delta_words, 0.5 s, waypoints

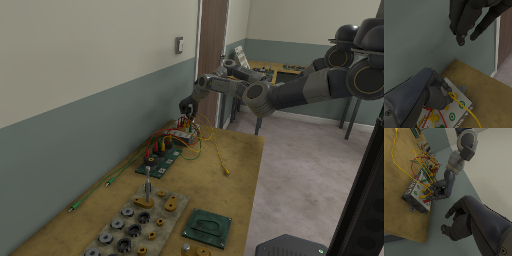R 51 374 1265, -60 80 1, -45 -33 -83, 8, tips 15 30 124, 15 63 125, 6 44 74, -10 40 66, -22 39 60. L 18 451 1147, 6 100 8, 77 0 -64, 0, tips 15 -37 124, 16 -55 125, 7 -44 65, -10 -42 59, -21 -41 53. Base. Camera 1333, 2 40 91, 100 -6 0

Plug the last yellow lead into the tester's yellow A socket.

R right 1 up 1 close 1t500500500i500500500m500500500l500500501 L tipaway 0 open 10t500507500i499491500m499500510r501502506l500501505 B500500500
